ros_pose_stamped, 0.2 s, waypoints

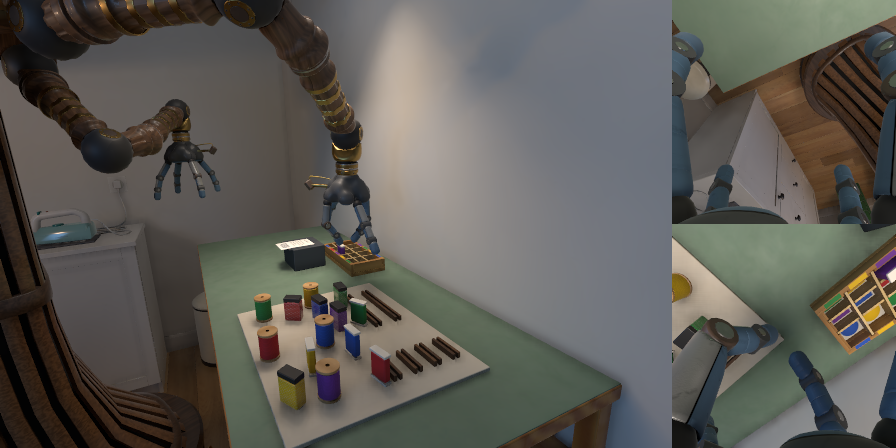R 612 -502 142, 3 9 -100, 95 -32 0, 24, tips 0 -22 179, 146 0 158, 0 22 178, -146 0 158. L 447 139 252, 0 0 -100, 0 -100 0, 195, tips 0 110 179, 110 0 179, 0 -110 179, -110 0 179. Base. Camera -55 -1157 409, 67 70 -24, 71 -70 -5
right_pose: {position: {x: 0.6122, y: -0.5018, z: 0.1422}, orientation: {x: -0.811, y: -0.584, z: -0.038, w: 0.027}}
right_gripper: {position: 0.0242}
right_thumb: {thumb_x: 0.0000, thumb_y: -0.0223, thumb_z: 0.1793}
right_index: {index_x: 0.1457, index_y: 0.0001, index_z: 0.1579}
right_middle: {middle_x: -0.0001, middle_y: 0.0215, middle_z: 0.1785}
right_ring: {ring_x: -0.1461, ring_y: 0.0000, ring_z: 0.1575}
left_pose: {position: {x: 0.4467, y: 0.1394, z: 0.2521}, orientation: {x: -1.000, y: 0.000, z: 0.002, w: 0.001}}
left_gripper: {position: 0.1954}
left_thumb: {thumb_x: 0.0000, thumb_y: 0.1097, thumb_z: 0.1789}
left_index: {index_x: 0.1098, index_y: 0.0000, index_z: 0.1788}
left_middle: {middle_x: 0.0000, middle_y: -0.1098, middle_z: 0.1788}
left_ring: {ring_x: -0.1098, ring_y: 0.0000, ring_z: 0.1788}
base: {forward: 0.0000, left: 0.0000, turn_left: 0.000}

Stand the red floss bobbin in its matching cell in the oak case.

right_pose: {position: {x: 0.5796, y: -0.5419, z: 0.1428}, orientation: {x: -0.806, y: -0.591, z: -0.034, w: 0.030}}
right_gripper: {position: 0.0244}
right_thumb: {thumb_x: 0.0000, thumb_y: -0.0224, thumb_z: 0.1793}
right_index: {index_x: 0.1458, index_y: 0.0002, index_z: 0.1582}
right_middle: {middle_x: -0.0002, middle_y: 0.0217, middle_z: 0.1785}
right_ring: {ring_x: -0.1463, ring_y: 0.0000, ring_z: 0.1576}
left_pose: {position: {x: 0.4468, y: 0.1392, z: 0.2526}, orientation: {x: -1.000, y: 0.000, z: 0.000, w: 0.001}}
